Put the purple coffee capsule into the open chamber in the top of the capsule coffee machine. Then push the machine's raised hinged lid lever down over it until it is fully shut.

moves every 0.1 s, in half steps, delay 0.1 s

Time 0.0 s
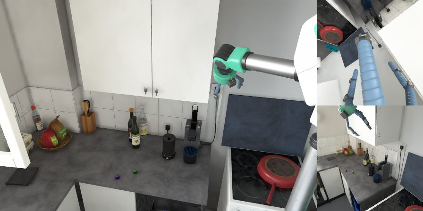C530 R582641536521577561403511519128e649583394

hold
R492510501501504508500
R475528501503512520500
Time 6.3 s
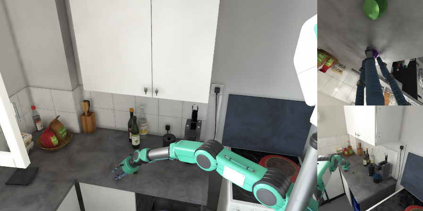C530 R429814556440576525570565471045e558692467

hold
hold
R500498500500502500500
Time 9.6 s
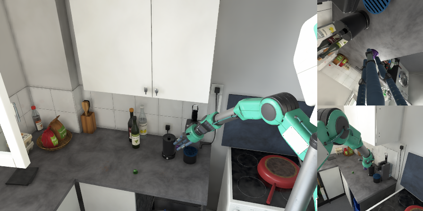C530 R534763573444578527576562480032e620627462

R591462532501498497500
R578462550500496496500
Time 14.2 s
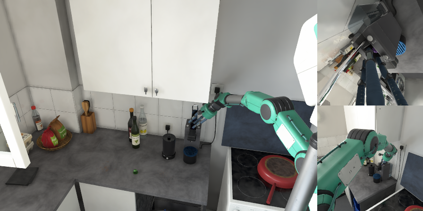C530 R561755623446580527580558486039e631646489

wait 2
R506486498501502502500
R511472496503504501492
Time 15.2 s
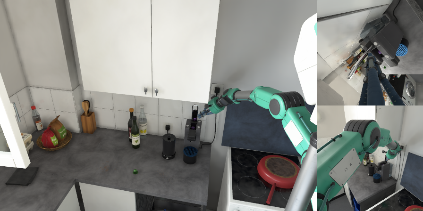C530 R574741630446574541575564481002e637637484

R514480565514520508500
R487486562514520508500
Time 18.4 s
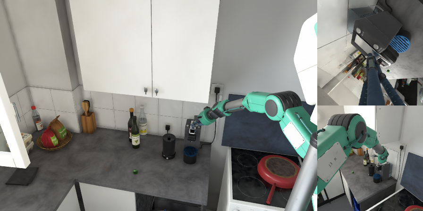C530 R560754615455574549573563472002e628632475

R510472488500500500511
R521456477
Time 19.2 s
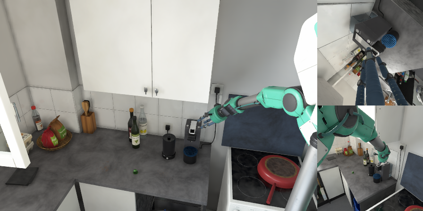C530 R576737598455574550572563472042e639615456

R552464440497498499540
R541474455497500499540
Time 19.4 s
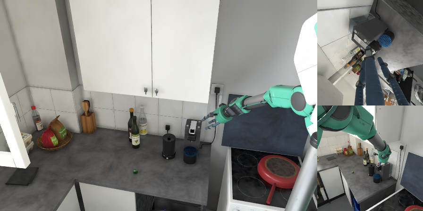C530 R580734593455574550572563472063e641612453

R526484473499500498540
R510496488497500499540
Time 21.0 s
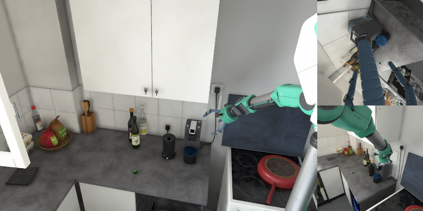C530 R585731588455574549573563472128e644608446

done
